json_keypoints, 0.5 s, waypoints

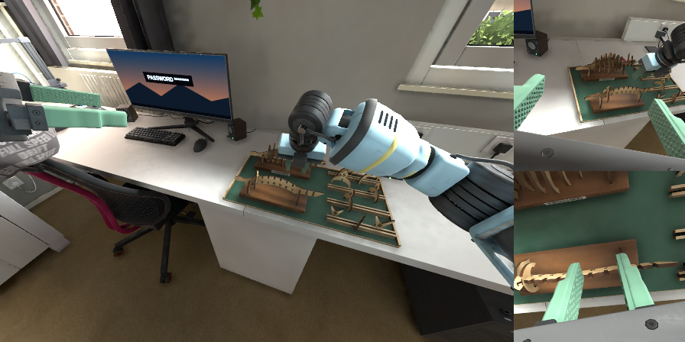R 630 -157 849, 34 -9 -94, -32 -95 -2, 36. L 519 210 1083, 65 -66 -37, -71 -70 0, 110. Base. Camera 238 -7 1181, 76 -6 -65, -8 -100 0
{"right": {"points": [589.1, -145.9, 961.3, 638.6, -130.7, 849.4, 620.9, -183.8, 848.4]}, "left": {"points": [440.0, 289.0, 1127.6, 472.4, 164.2, 1083.1, 564.7, 255.8, 1083.3]}, "base": [0.0, 0.0, 0.000]}

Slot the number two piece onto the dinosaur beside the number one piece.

{"right": {"points": [502.0, -328.3, 906.9, 581.5, -313.5, 814.0, 572.5, -368.8, 814.3]}, "left": {"points": [440.0, 288.9, 1127.2, 472.5, 164.1, 1082.6, 564.7, 255.8, 1082.9]}}
